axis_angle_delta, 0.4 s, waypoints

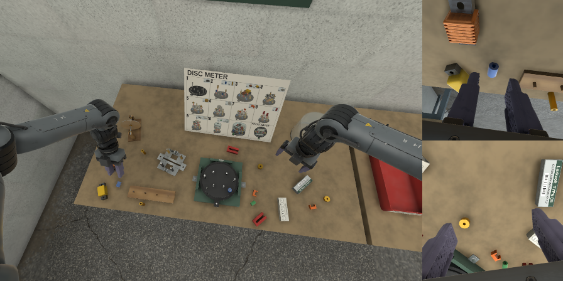R 480 -270 138, 0 0 -100, -56 -83 0, 94. L 365 424 65, -50 4 -87, -9 -100 0, 34. Base. Head 7 66. Camera 219 7 835, 40 5 -91, 12 -99 0

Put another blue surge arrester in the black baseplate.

right position: 0.0 0.0 0.0
left position: -2.8 0.1 -4.9; rotation: 0.67 -0.05 0.74 0.2
